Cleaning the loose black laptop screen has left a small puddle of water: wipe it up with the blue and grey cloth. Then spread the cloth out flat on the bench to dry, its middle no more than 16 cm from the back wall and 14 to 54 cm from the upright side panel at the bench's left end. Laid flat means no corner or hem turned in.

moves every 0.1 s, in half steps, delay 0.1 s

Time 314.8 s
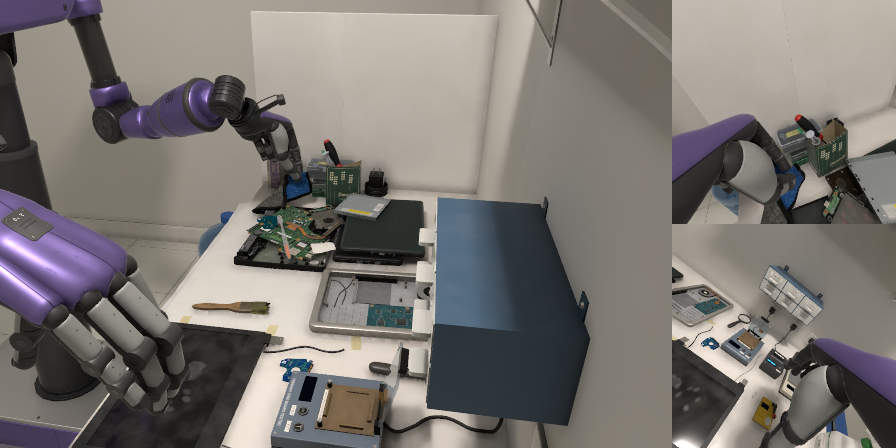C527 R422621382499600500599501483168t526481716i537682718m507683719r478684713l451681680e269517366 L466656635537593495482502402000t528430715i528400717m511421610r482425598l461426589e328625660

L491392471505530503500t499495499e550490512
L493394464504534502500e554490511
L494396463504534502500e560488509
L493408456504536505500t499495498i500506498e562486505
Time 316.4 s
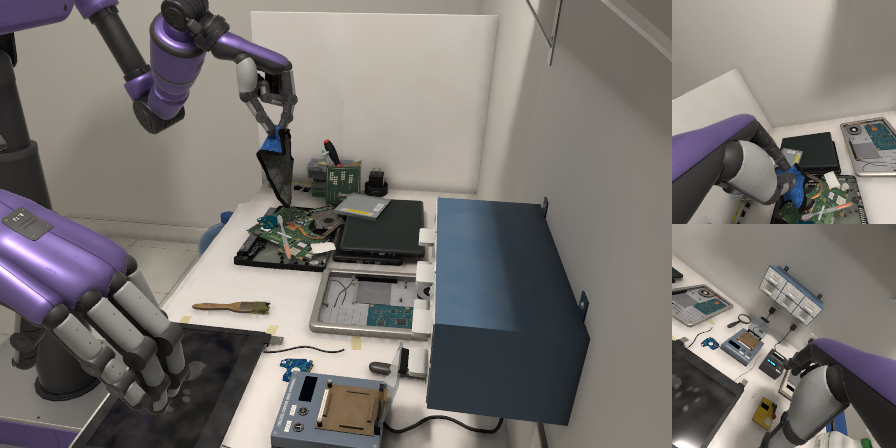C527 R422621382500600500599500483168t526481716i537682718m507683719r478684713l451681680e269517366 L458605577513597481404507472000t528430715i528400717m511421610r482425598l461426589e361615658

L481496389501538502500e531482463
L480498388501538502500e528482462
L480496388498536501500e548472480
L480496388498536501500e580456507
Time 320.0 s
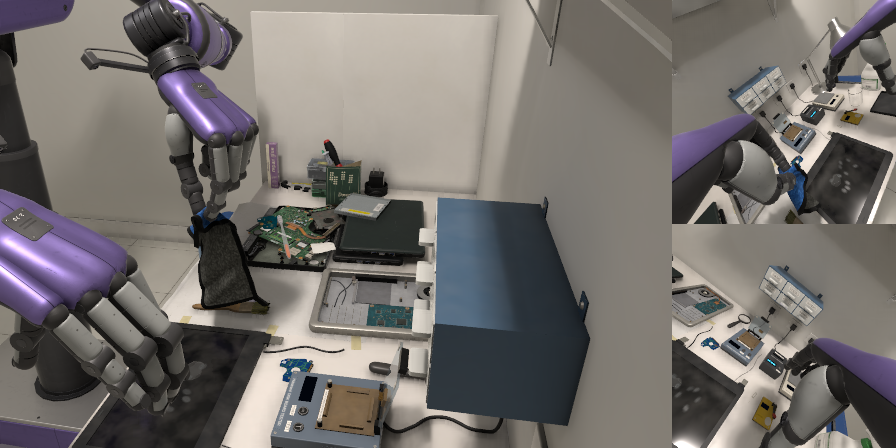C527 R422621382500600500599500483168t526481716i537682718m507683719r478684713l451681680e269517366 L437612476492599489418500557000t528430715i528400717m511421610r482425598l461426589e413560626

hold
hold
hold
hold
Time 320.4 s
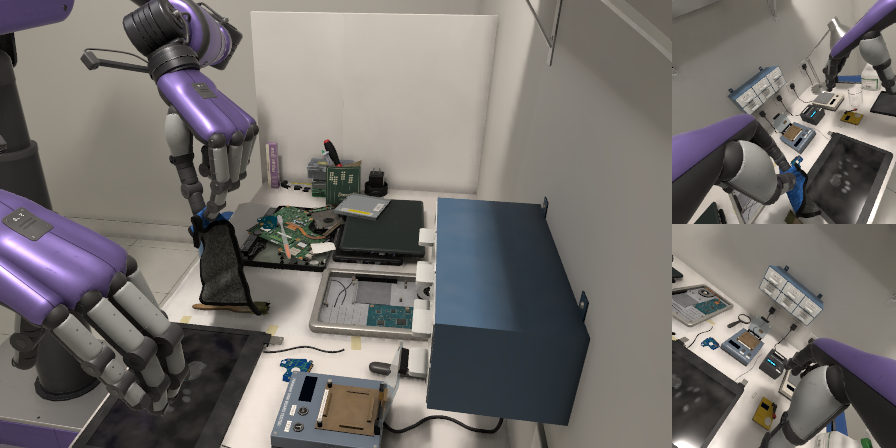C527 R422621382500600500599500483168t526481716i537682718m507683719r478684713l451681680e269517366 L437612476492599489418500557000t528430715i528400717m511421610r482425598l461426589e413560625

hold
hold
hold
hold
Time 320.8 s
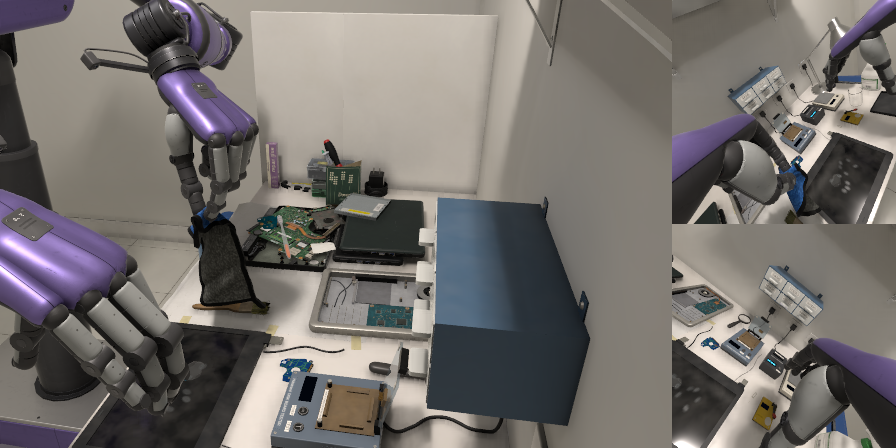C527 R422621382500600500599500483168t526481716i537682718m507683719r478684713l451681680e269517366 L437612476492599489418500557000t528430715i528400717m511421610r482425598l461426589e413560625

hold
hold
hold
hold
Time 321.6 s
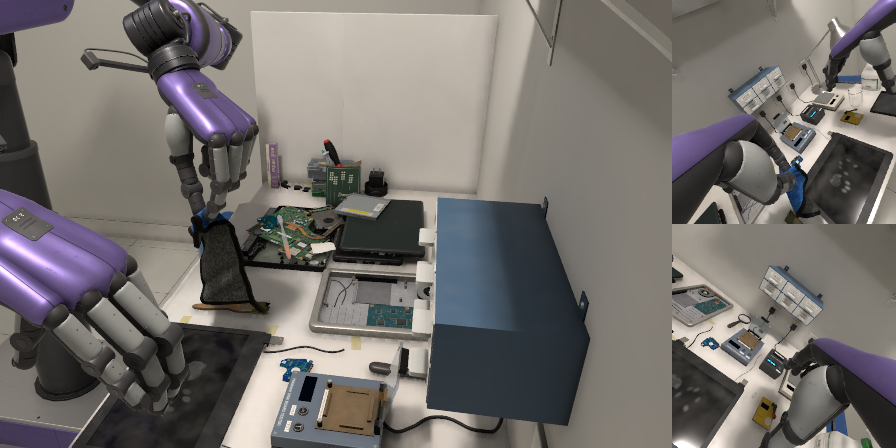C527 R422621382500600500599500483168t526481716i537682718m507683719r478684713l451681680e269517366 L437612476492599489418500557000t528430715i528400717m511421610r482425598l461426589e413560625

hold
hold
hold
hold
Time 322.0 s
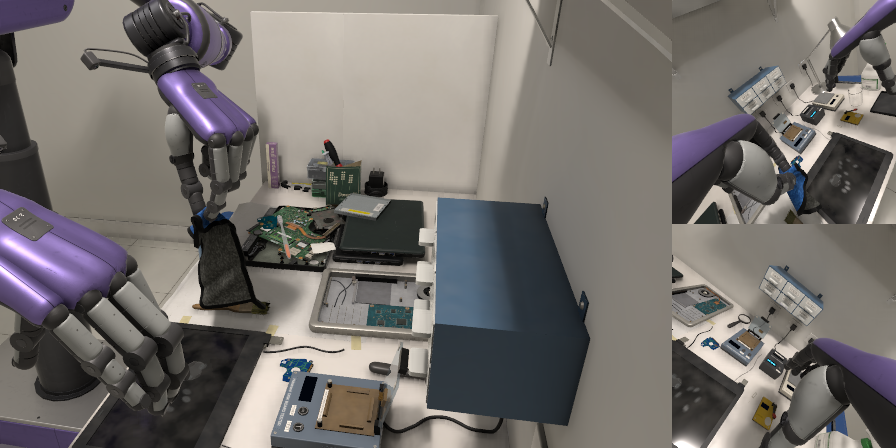C527 R422621382500600500599500483168t526481716i537682718m507683719r478684713l451681680e269517366 L437612476492599489418500557000t528430715i528400717m511421610r482425598l461426589e413560625

hold
hold
hold
hold
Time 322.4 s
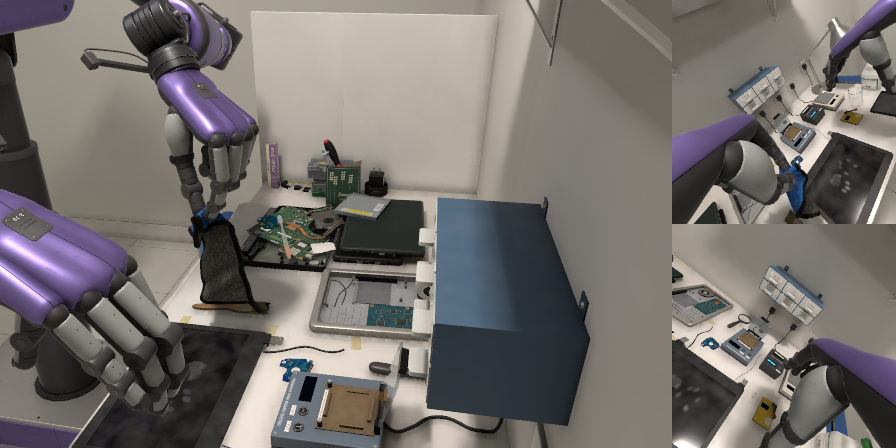C527 R422621382500600500599500483168t526481716i537682718m507683719r478684713l451681680e269517366 L437612476492599489418500557000t528430715i528400717m511421610r482425598l461426589e413560625

hold
hold
hold
hold
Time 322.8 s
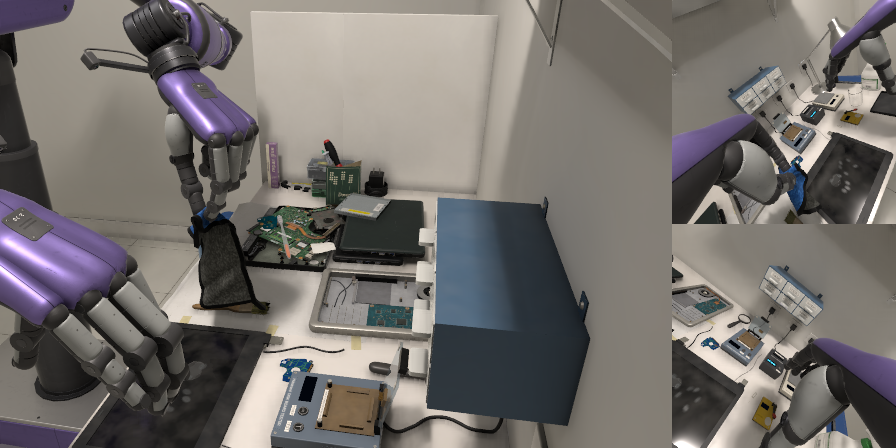C527 R422621382500600500599500483168t526481716i537682718m507683719r478684713l451681680e269517366 L437612476492599489418500557000t528430715i528400717m511421610r482425598l461426589e413560625

hold
hold
hold
hold
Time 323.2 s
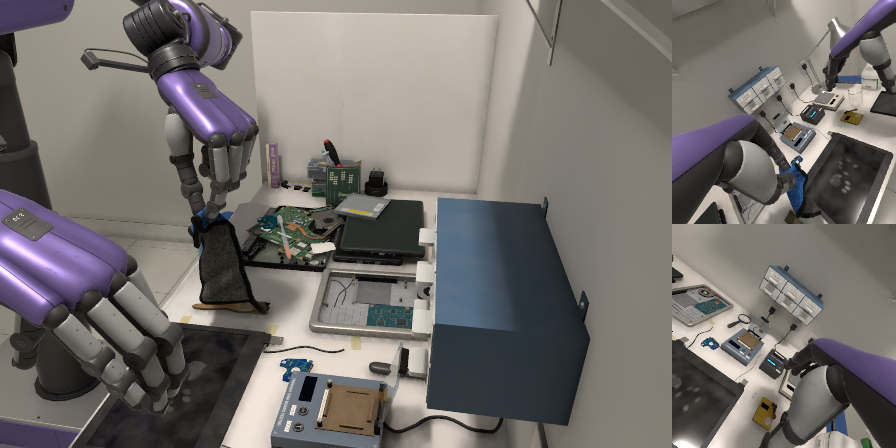C527 R422621382500600500599500483168t526481716i537682718m507683719r478684713l451681680e269517366 L437612476492599489418500557000t528430715i528400717m511421610r482425598l461426589e413560625

hold
hold
hold
hold
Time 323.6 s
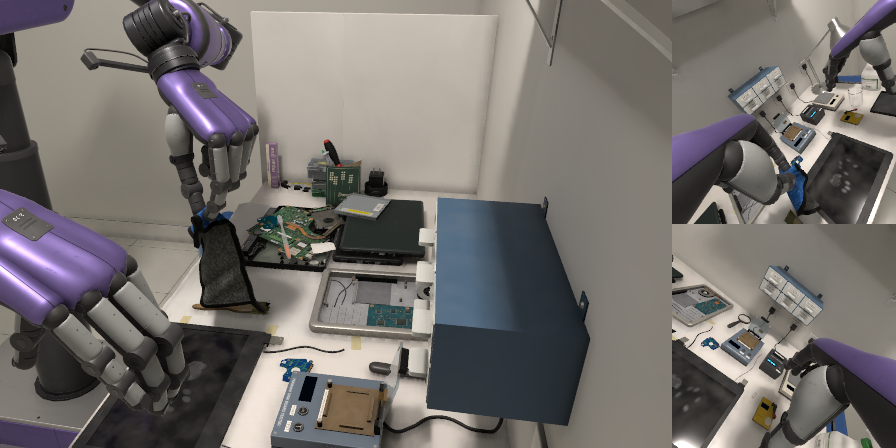C527 R422621382500600500599500483168t526481716i537682718m507683719r478684713l451681680e269517366 L437612476492599489418500557000t528430715i528400717m511421610r482425598l461426589e413560625

hold
hold
hold
hold
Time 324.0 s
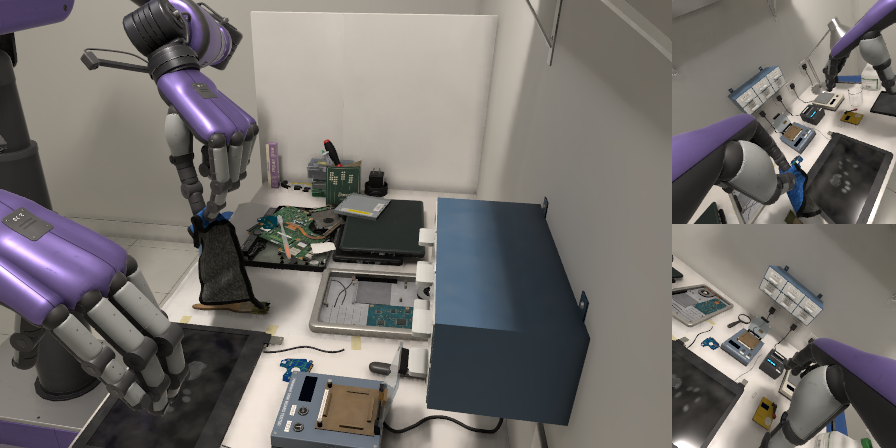C527 R422621382500600500599500483168t526481716i537682718m507683719r478684713l451681680e269517366 L437612476492599489418500557000t528430715i528400717m511421610r482425598l461426589e413560625

hold
L497496500
hold
Re518554506 Le502504496
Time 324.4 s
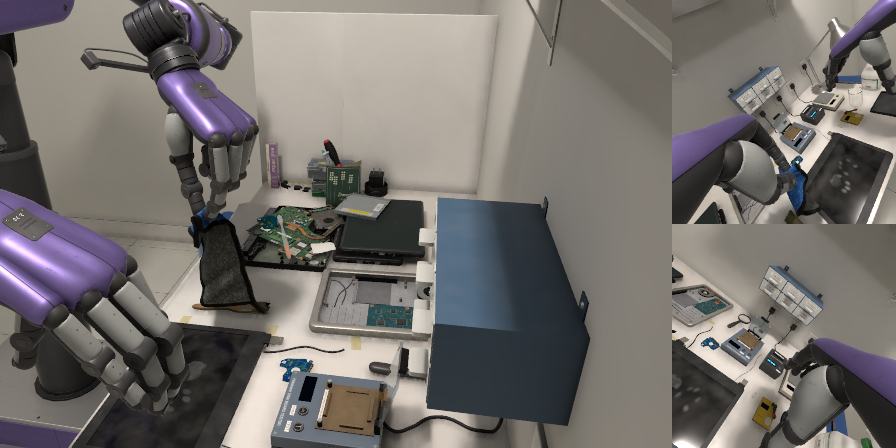C527 R422621382500600500599500483168t526481716i537682718m507683719r478684713l451681680e269517366 L437611476492599489418500557000t528430715i528400717m511421610r482425598l461426589e413560625

hold
Re518562506 L497498503e503508497
R496494498e517564504 Le505510496
R493496498e517568504 Le505514493
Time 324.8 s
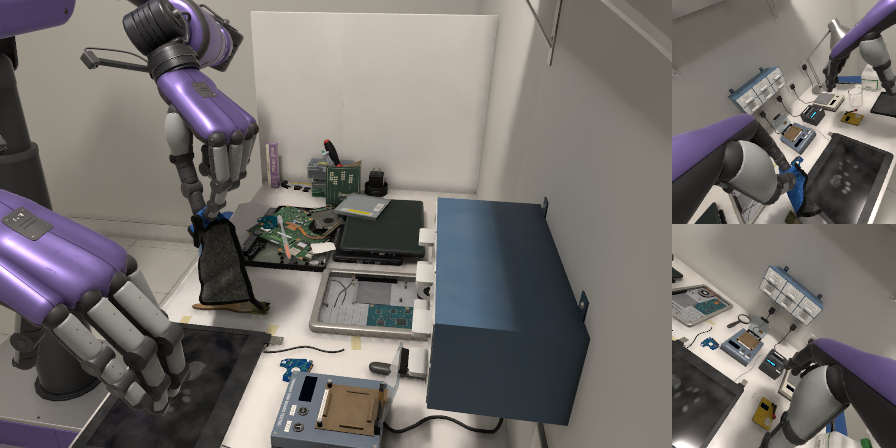C527 R422621382500600500599500483168t526481716i537682718m507683719r478684713l451681680e269518366 L437611476492599489418500557000t528430715i528400717m511421610r482425598l461426589e413562625

Re517568504 Le505514493
Re517570504 Le506514492
Re518574503 Le506514492
Re518576503 Le506516492
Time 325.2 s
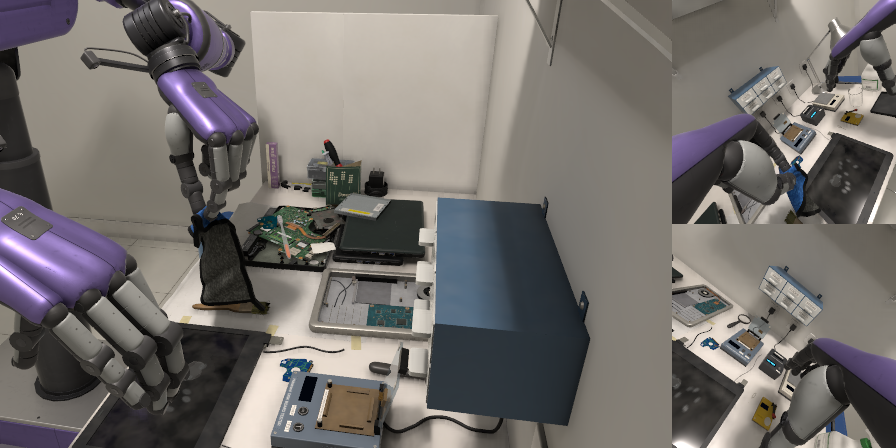C527 R422620382500600500599500483168t526481716i537682718m507683719r478684713l451681680e268519365 L436611476492599489418500557000t528430715i528400717m511421610r482425598l461426589e414565625

Re517578501 Le506518492
Re517580501 Le508520491
R495496497e517584501 L497496500e508522491
Re517586501 Le508522491
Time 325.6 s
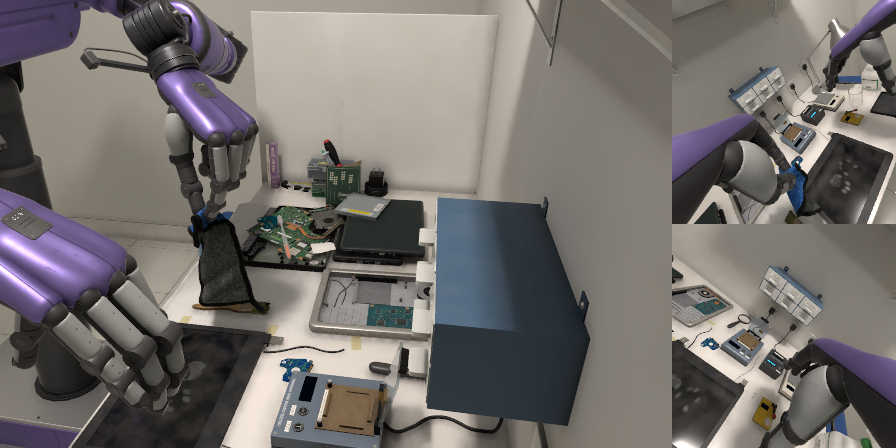C527 R422620382500600500599500483168t526481716i537682718m507683719r478684713l451681680e268522365 L437611476492599489418500557000t528430715i528400717m511421610r482425598l461426589e416569623

Re518588500 Le508522491
Re518592500 Le508522491
Re518594500 Le508522491
Re520594499 Le508522491
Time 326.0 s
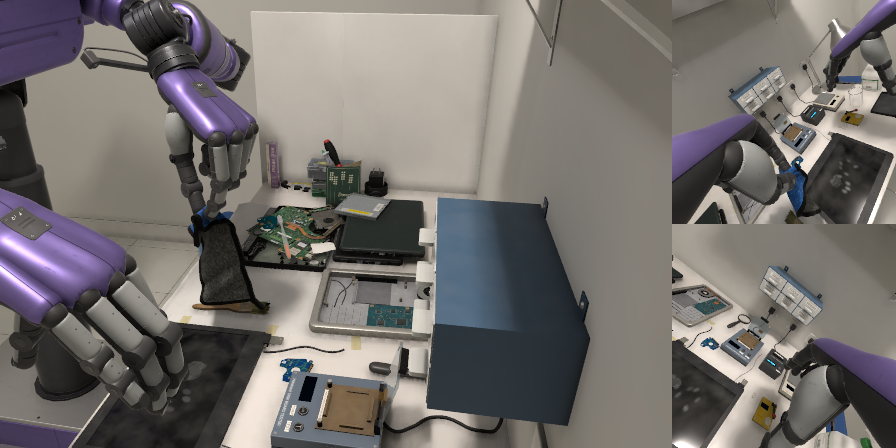C527 R422620382500600500599500483168t526481716i537682718m507683719r478684713l451681680e267526365 L437611476492599489418500557000t528430715i528400717m511421610r482425598l461426589e418574622

R493498498e520598499 Le508522491
Re521598497 Le508522491
Re521600497 Le508524491
R495496497e523602496 Le508524491
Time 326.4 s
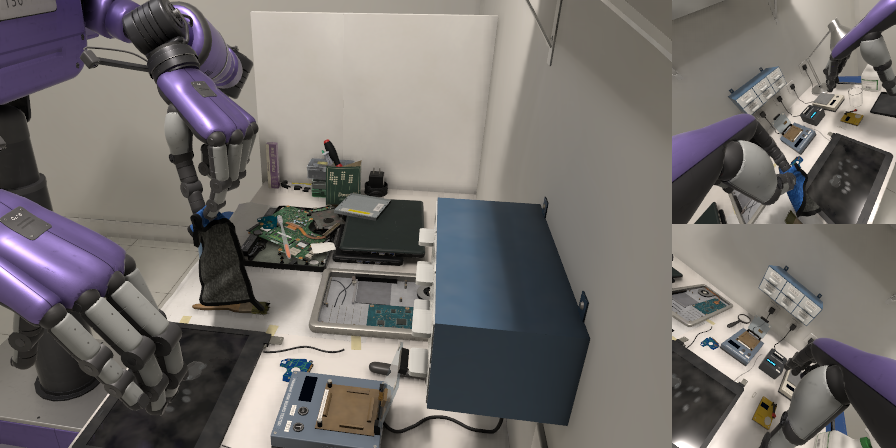C527 R422620382500600500599500483168t526481716i537682718m507683719r478684713l451681680e266530365 L436611476492599489418500557000t528430715i528400717m511421610r482425598l461426589e420578620

Re527604495 Le508524491
Re527602495 Le506524492
Re532602494 Le506522492
R493500498e532602494 L497500500e506522492
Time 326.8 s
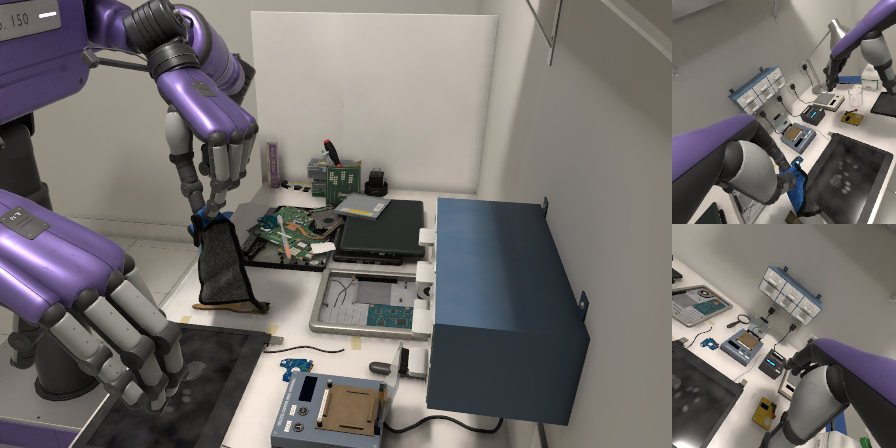C527 R422620382500600500599500483168t526481716i537682718m507683719r478684713l451681680e265538366 L437611476492599489418500557000t528430715i528400717m511421610r482425598l461426589e422584617

Re532604494 Le506522492
Re533602493 Le505522493
Re536596493 Le503518495
Re538592491 Le505516496
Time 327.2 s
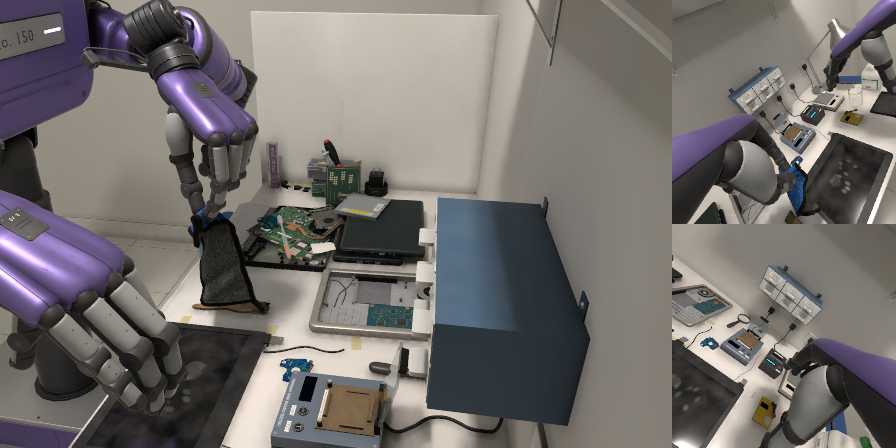C527 R422620382500600500599500483168t526481716i537682718m507683719r478684713l451681680e265543366 L437611476492599489418500557000t528430715i528400717m511421610r482425598l461426589e423587616

R494502500e538590491 Le503514497
Re535592491 L497502503e502514499
Re535588491 L497500500e503512500
hold
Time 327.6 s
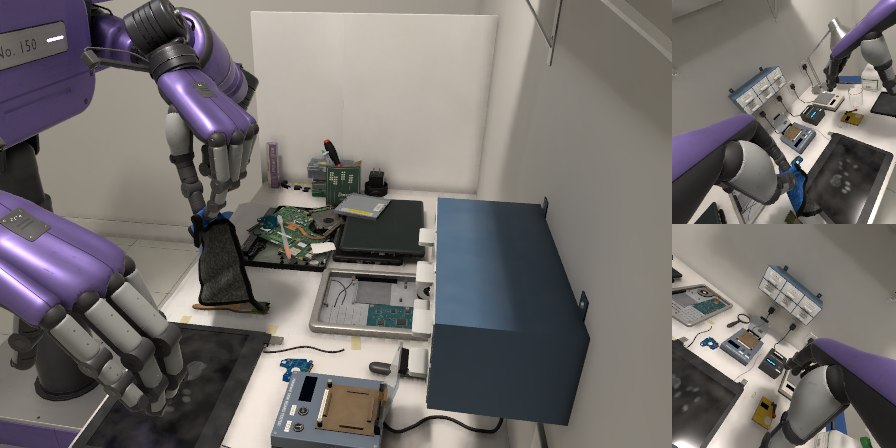C527 R422620382500600500599500483168t526481716i537682718m507683719r478684713l451681680e265547366 L437611476492599489418500557000t528430715i528400717m511421610r482425598l461426589e423589614

hold
hold
R490500498
hold
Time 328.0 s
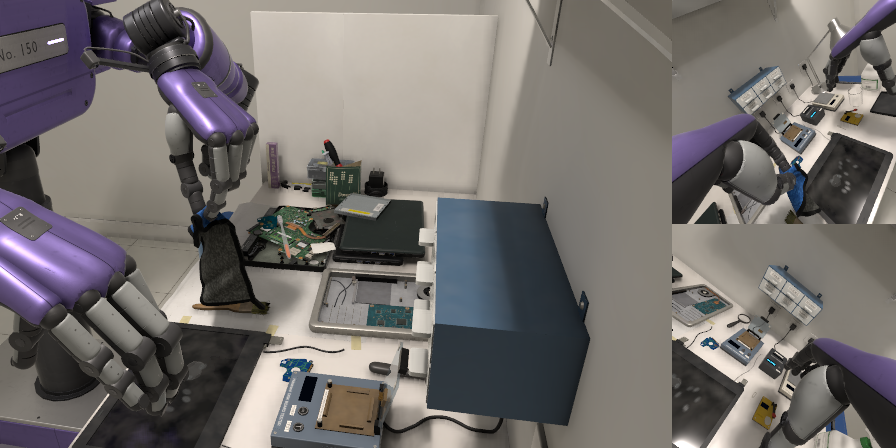C527 R422620382500600500599500483168t526481716i537682718m507683719r478684713l451681680e265547366 L436611476492599489418500557000t528430715i528400717m511421610r482425598l461426589e424590614

hold
hold
hold
L493518495e505500509
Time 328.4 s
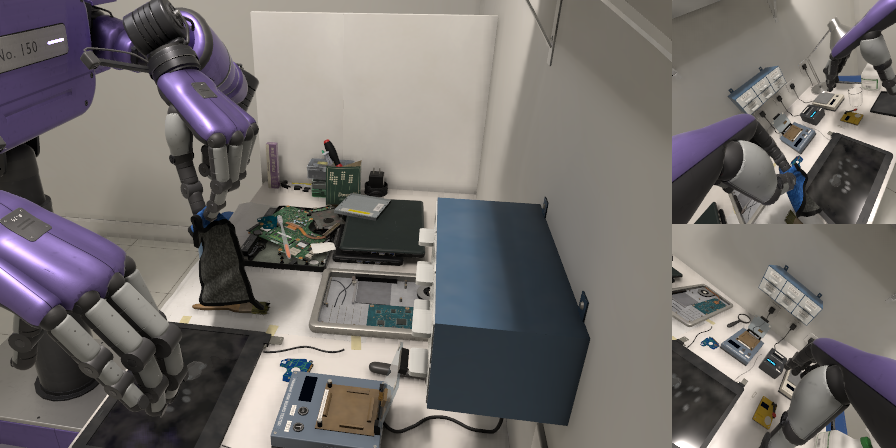C527 R422621382500600500599500483168t526481716i537682718m507683719r478684713l451681680e265547366 L436611476492599489418500557000t528430715i528400717m511421610r482425598l461426589e424590614

L491538487e510490515
L488560476497500503500e515480521
L483568465493502504500e517470525
L479568457488500508500e514468520
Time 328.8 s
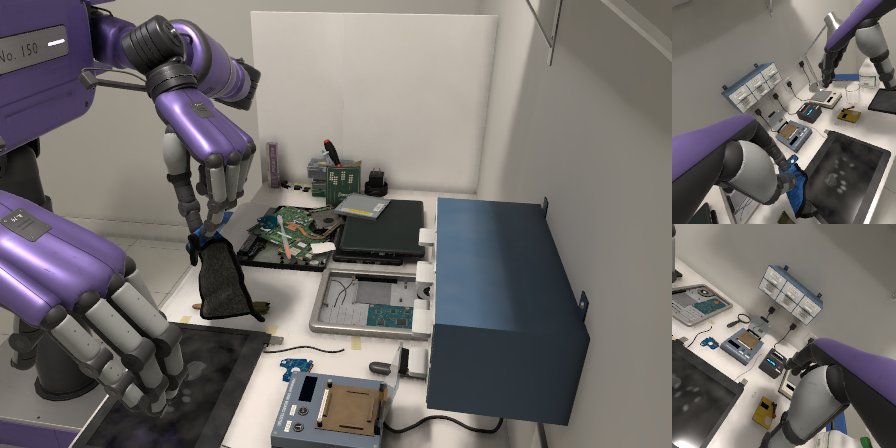C527 R422621382500600500599500483168t526481716i537682718m507683719r478684713l451681680e265547366 L435621472491599489418499557000t528430715i528400717m511421610r482425598l461426589e426586616

L477562451482500510500e513468518
L478562450482500510500e509472511
L480560449481500511500e505480506
L478560450481498511500e497516500
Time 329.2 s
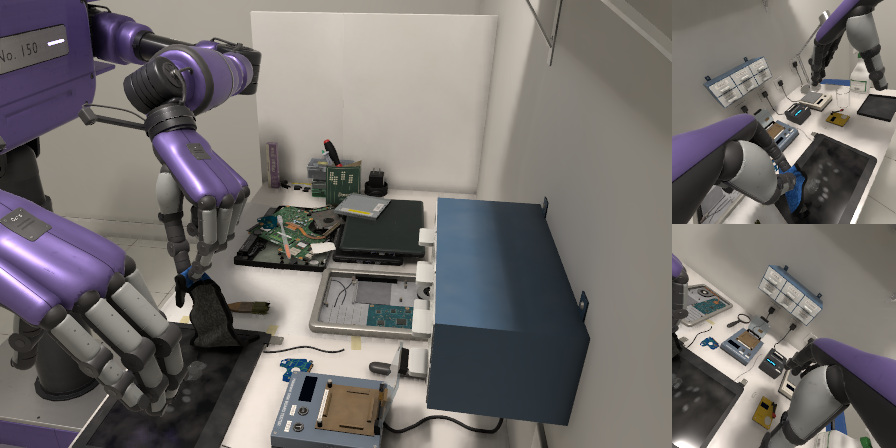C527 R422621382500600500599500483168t526481716i537682718m507683719r478684713l451681680e265547366 L430636460485597480418499558000t528430715i528400717m511421610r482425598l461426589e428577617

L477560449479498510500e488556492
L476564447479498510500
L477564446481498508500
L476564447481498508500
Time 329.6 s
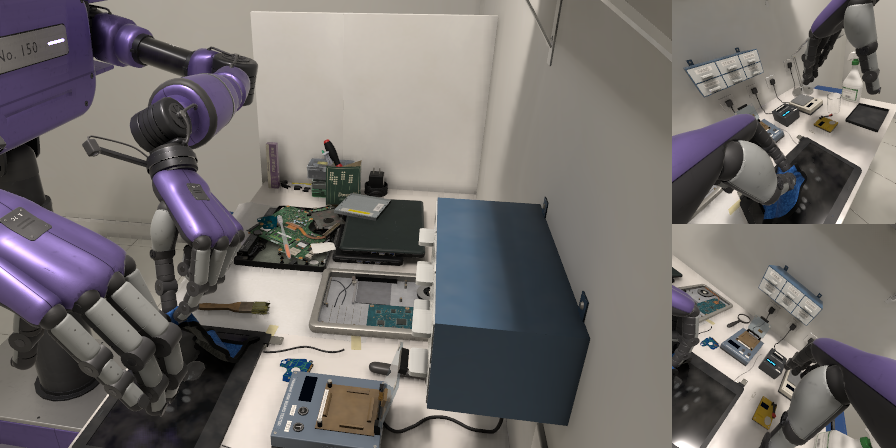C527 R422621382500600500599500483168t526481716i537682718m507683719r478684713l451681680e265547366 L425649448476592469419498558000t528430715i528401717m511421610r482425598l461426589e425583614

L476562447481498508500e472576482
L474560446481496508500e469570479
L476552447481496508500
L479538457485496505500
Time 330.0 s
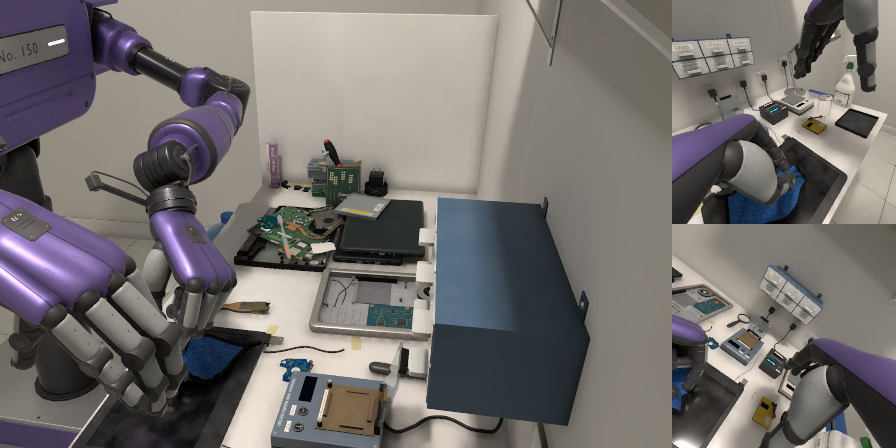C527 R422621382500600500599500483168t526481716i537682718m507683719r478684713l451681680e265547366 L419664434468585459419498558000t528430715i528401717m511421610r482425598l461426589e418599608

L485522468489496502500
L488512474490496501500
L486510475491498502500
L485508473493498504500
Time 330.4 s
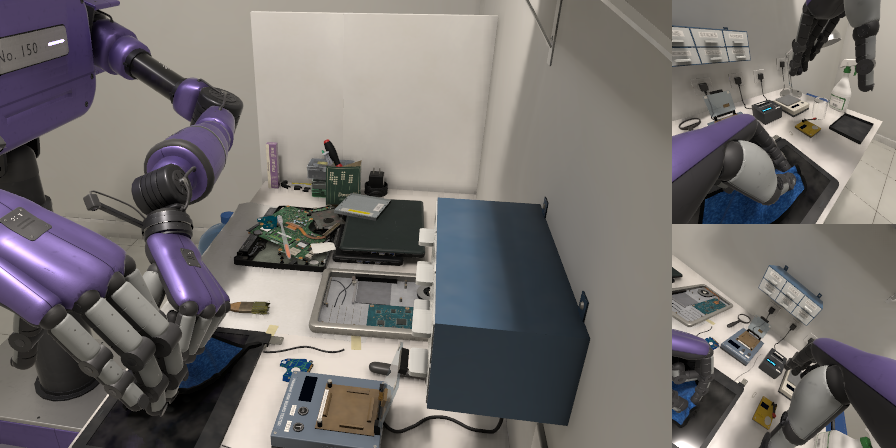C527 R422621382500600500599500483168t526481716i537682718m507683719r478684713l451681680e265547366 L416668427466582454419499558000t528430715i528401717m511421610r482425598l461426589e414605604

L488506474493498501500
L486504475493498501500e482510479
L485504473494498502500
L485502473494498502500
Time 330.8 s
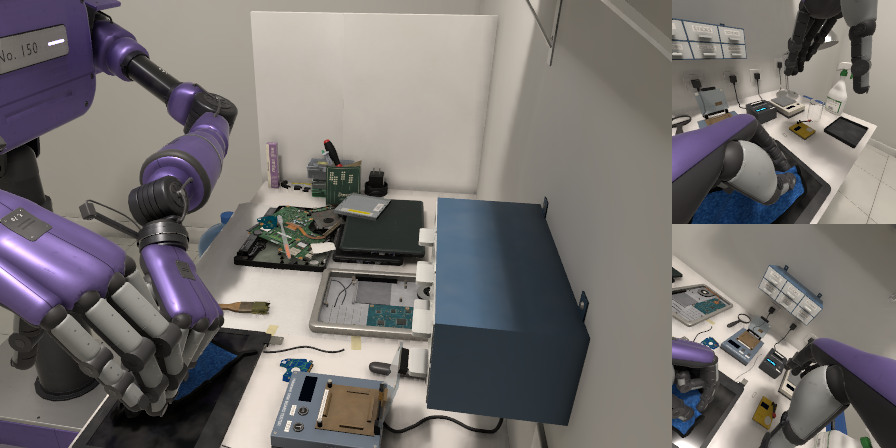C527 R422621382500600500599500483168t526481716i537682718m507683719r478684713l451681680e265547366 L414669422464579451419499558000t528430715i528401717m511421610r482425598l461426589e411606601

L486498475496498501500
L488486476496498501500
L490474479496498501500
L491464487
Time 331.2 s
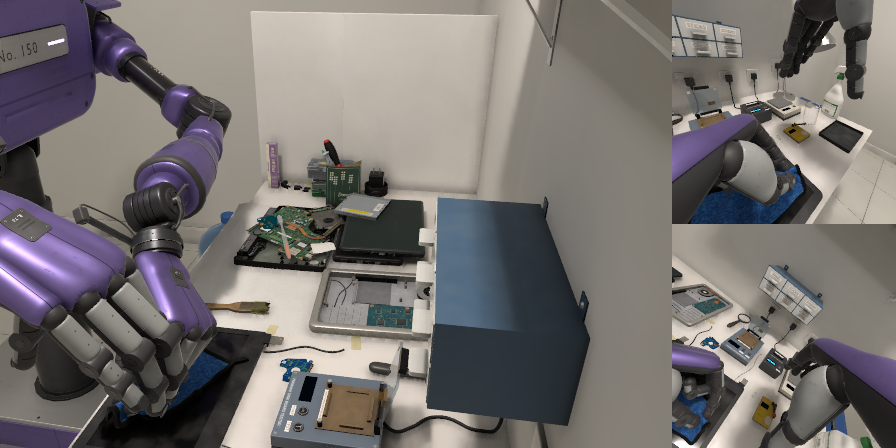C527 R422621382500600500599500483168t526481716i537682718m507683719r478684713l451681680e265547366 L412668416463577449418499558000t528430715i528401717m511421610r482425598l461426589e408607597

L493456495
L496454501e509478498
L496454501499500498500e509476498
L497456500e507478496
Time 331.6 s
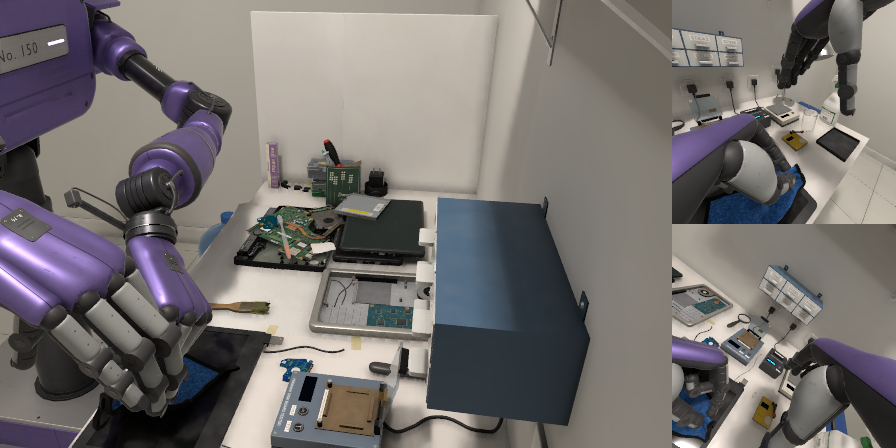C527 R422621382500600500599500483168t526481716i537682718m507683719r478684713l451681680e265547366 L411659415464577447418500557000t528430715i528401717m511421610r482425598l461426589e408604596

L497454500e507476496
L497456503e513460497
L497454503e517446496
L500452506503502500500e515450495
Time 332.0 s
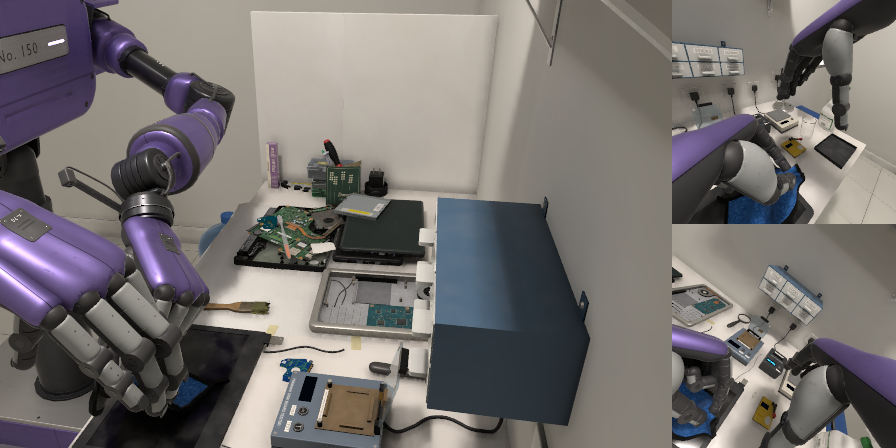C527 R422621382500600500599500483168t526481716i537682718m507683719r478684713l451681680e265547366 L412648414464576447418501557000t528430715i528400717m511421610r482425598l461426589e412594596

L502454511506502498500e510460497
L507446518507502496500e511458501
L511438525510500494500e513448500
L518426537516502488500
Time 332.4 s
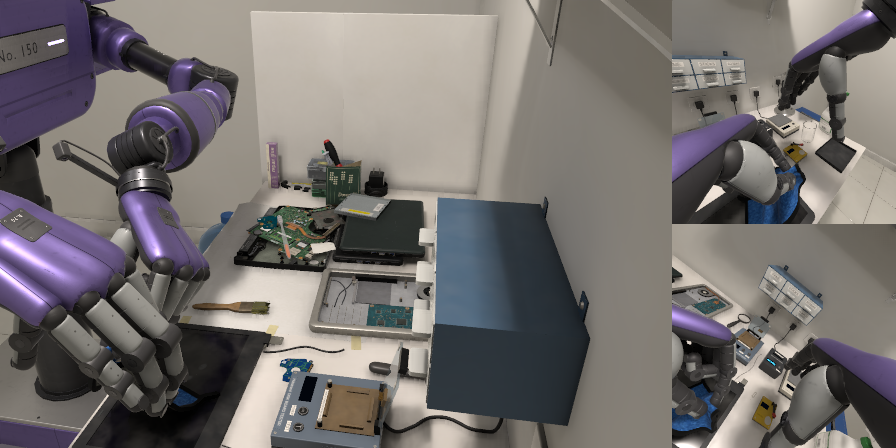C527 R422621382500600500599500483168t526481716i537682718m507683719r478684713l451681680e265547366 L413638417466579449418500557000t528430715i528400717m511421610r482425598l461426589e415587596

L526418549524502485500
L535414557528502484500
L538418560528504484500e508410503
L548430562525504486500e508422506
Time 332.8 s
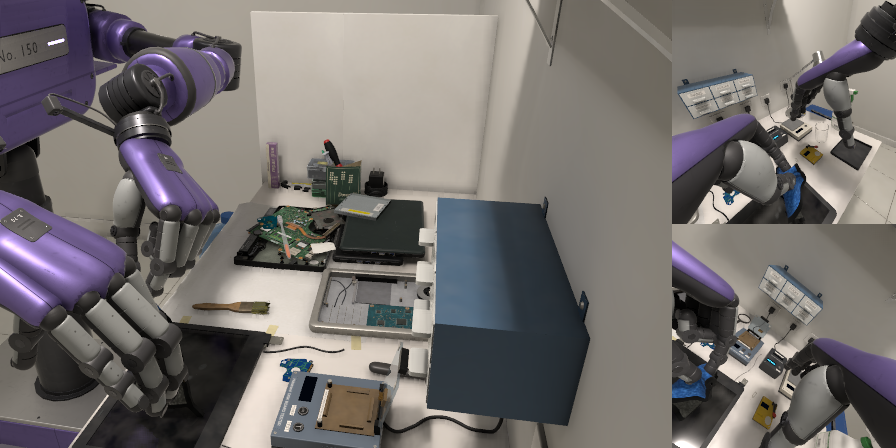C527 R422621382500600500599501483168t526481716i537682718m507683719r478684713l451681680e265547366 L421622429476589462417501556000t528430715i528400717m511421610r482425598l461426589e419570598

L558442564524502488500e508434512
L570456566521502490500e510426523
Re532576491 L576466567516502491500e512440529
L581468567515502493500e513466531
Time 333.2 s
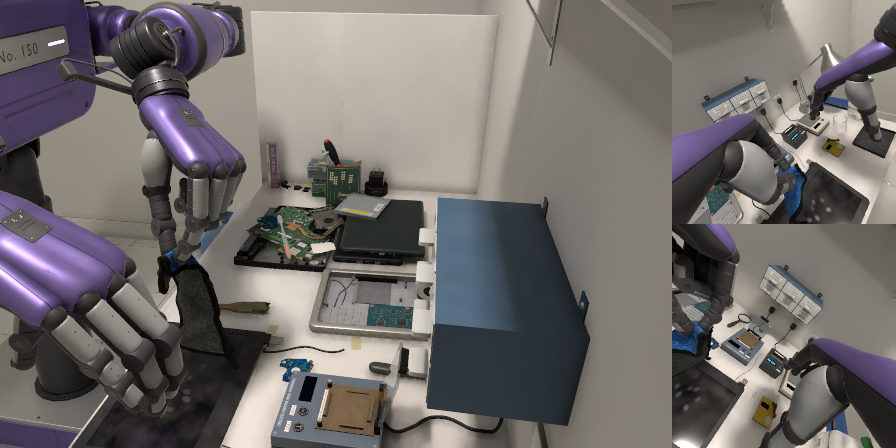C527 R422621382500600500599500483168t526481716i537682718m507683719r478684713l451681680e265548366 L435612443484596475418501557000t528430715i528400717m511421610r482425598l461426589e422551603

L580474568515502493500e512486526
L578474563513500491500e510488523
L568478558512500492500e508494519
L552482545510500494500e505500512
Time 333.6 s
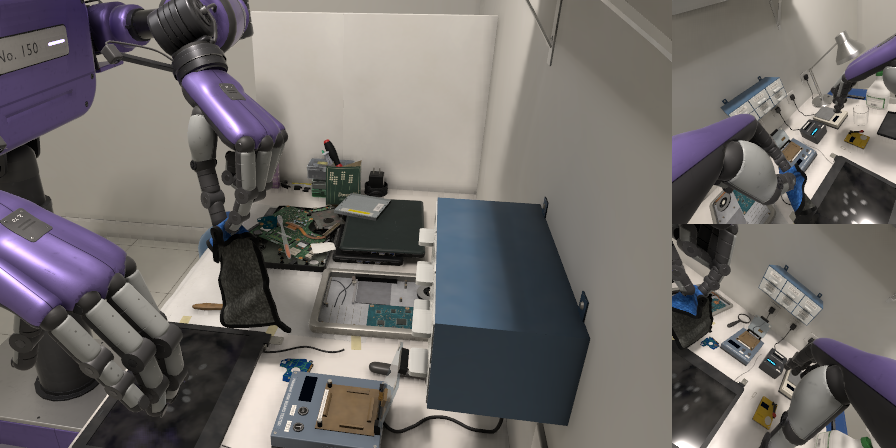C527 R422621382500600500599500483168t526481716i537682718m507683719r478684713l451681680e265547366 L452606457489598484418501557000t528430715i528400717m511421610r482425598l461426589e425543611

L535486531507500496500
L516494515
L503500503503498497500
hold
